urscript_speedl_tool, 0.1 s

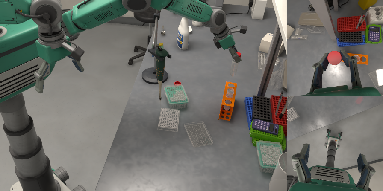R -231 537 712, 0 100 0, -69 0 -72, 116. L 401 735 1147, 58 81 0, -3 2 -100, 30. Base. Camera 1877, 0 64 77, 100 0 0

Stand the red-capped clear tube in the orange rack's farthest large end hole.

speedl(in_tool([0.000, 0.000, 0.000, 0.00, 0.00, 0.00]), a=5) # right
rq_move(0) # right
speedl(in_tool([-0.066, 0.016, 0.100, 0.00, 0.00, 0.00]), a=5) # left
rq_move(255) # left
set_base([0.000, 0.000, 0.00])
